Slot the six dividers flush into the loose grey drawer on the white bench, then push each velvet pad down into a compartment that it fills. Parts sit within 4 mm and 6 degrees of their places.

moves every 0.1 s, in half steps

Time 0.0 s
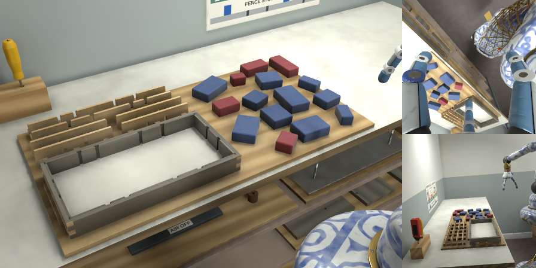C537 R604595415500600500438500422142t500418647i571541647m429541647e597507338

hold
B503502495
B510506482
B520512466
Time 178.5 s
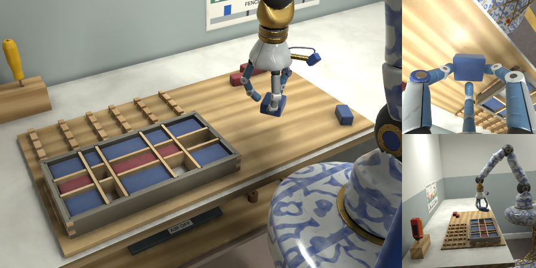C537 R536630452501600502427502432048t500462647i531520647m483510642e564512400

R402500421498450502500m497501501
R400500421498452500500e472498478
R400500421498452500500t500512497i491485496m499500500e469500482
R400500421498452502500t500513497i489484495m502499499e470504486
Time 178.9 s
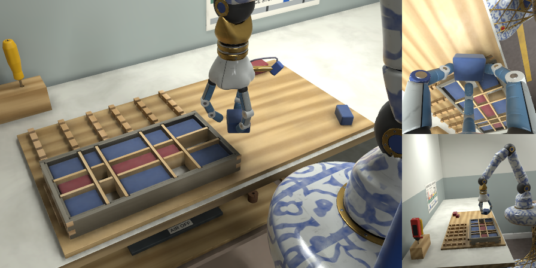C537 R515630434502600502458502409049t500462647i532520647m480511643e559512395

R402500421498452502500
R404500421498452502500
R407502424498456502500
R421508435498466502500
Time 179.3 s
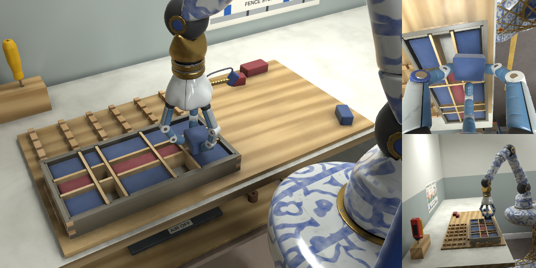C537 R494630417502600501491501400048t500462647i532520647m482510642e551514393

R437514451498476502500
R460518467498486502500
R479520484
R491512494
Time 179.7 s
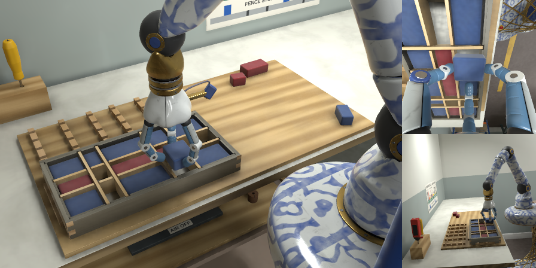C537 R487634410501600500500500400048t500462647i532520647m482510642e544517394

hold
hold
hold
R505504503500496502500t500512497i490484495
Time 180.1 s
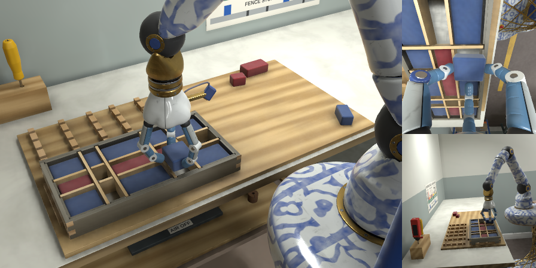C537 R487635410501600500500500400048t500462647i532520647m482510642e543517394

R509508506499492504500
R507512505500494502500
R504516501t500509498i492488497
R500512500t500503499i497496499
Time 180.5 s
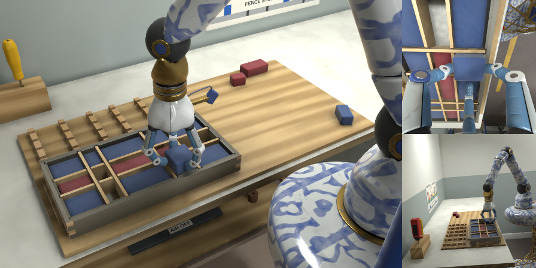C537 R488638411500600500504500400048t500462647i532520647m482510642e543518395

R500508500t500499500i500501500m499500500
R500508500t500499500i501501500m499501500
R500510500t500498500i502500500m498501500
Rt500498500i502500500m497502500
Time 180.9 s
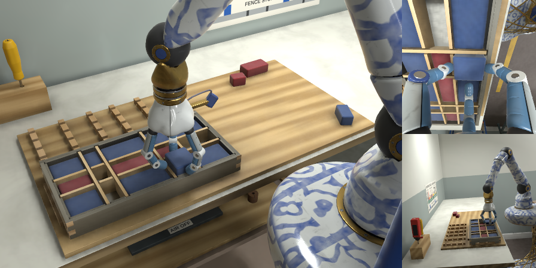C537 R488639411500600500504500400052t500459647i533522647m481511642e542518396

Rt500495500i505502500m492505502
Rt500494500i508503500m484509503
Rt500496500i505501500m484509503
Rt500499500i502500500m488507502
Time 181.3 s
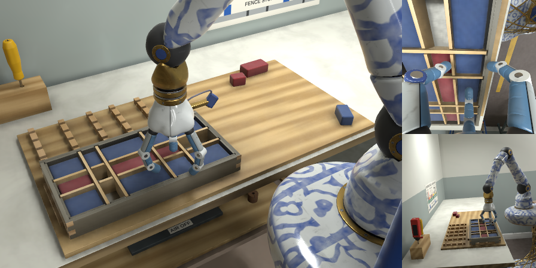C537 R488639411500600500503500400071t500454647i540523647m466519645e542518396

R504498503t500501500i499499500
R509494506503500496500m497502501
R518492510505500493500t500501500
R525494515506500489500
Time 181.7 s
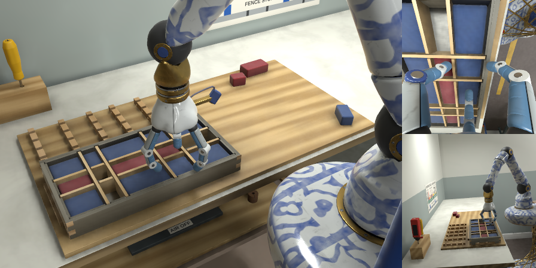C537 R490638413502600502504502400073t500455647i539523647m462522646e543518395

R531494518507500487500
R534494521509500485500m499500500
R535498519509500485500
R531502518507500487500
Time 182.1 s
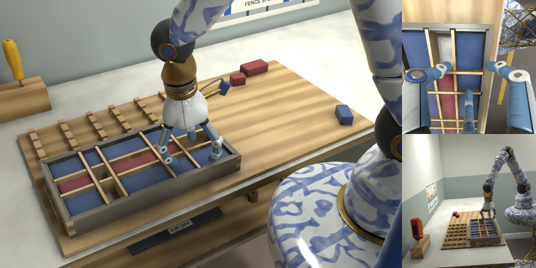C537 R497637417512599508504508400074t500455647i539523647m462522647e543517394

R522508515506500491500
R511516506503500495500
R504514501
R500506500
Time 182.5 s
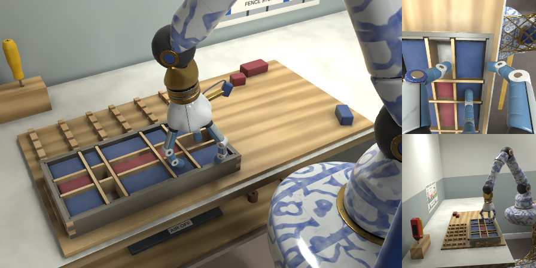C537 R500640419516598510504510401073t500455647i539523647m462522646e541518394

hold
Rm499501501
Rm500500501
R502492500t500506500i495497500m505497501
R502476502t500512500i490494500m510495501
R518464512502506500500t500512500i489494500m511494500
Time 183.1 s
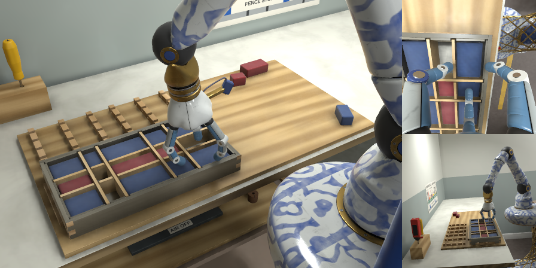C537 R500638419516598510504510401064t500460647i535520647m466520647e543517394

R546460526504518503500t500502499i498499499m502499499
R569470540503534505500t500505499i493496498m507496498
R588484550504552509500t500503500i497498500m503498500
R597494556506564509500t500503500i497498500m504498500
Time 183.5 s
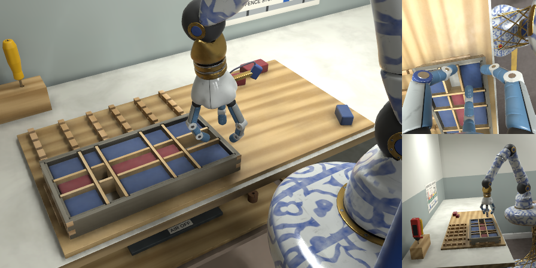C537 R512632426515598510485512402050t500467646i528517646m472516646e554512392

R601498557506568509500t500506499i492495498m508495498
R601498557506570509500t500502500i499499500m501500500
R601498557504570509500t500503499i497498499m503498499
R599500557504570509500t500499501i503501501m496502501
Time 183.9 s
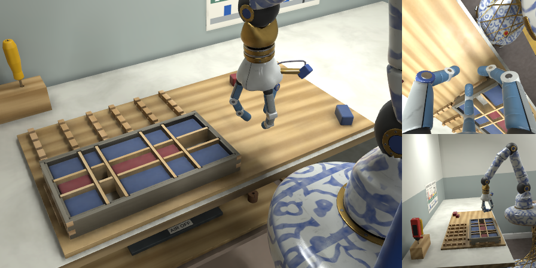C537 R536631441510599506431511428039t500471646i524514646m477513646e563510392

R599500557505570507500i502501501
R601498557503568507500
R600500559503568507500
R599500557503570507500e508508532
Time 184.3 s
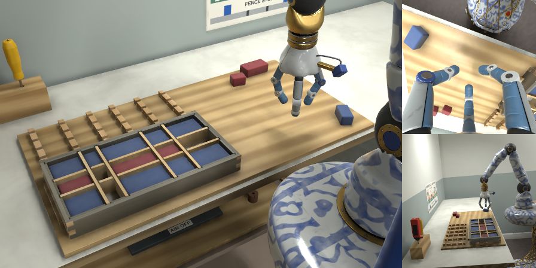C537 R558631454505600504404506474043t500470647i526514646m474515646e568511397

R599500557501570506500e505512538
R599502557499570506500
R599508557499568504500
R588516548499558504500
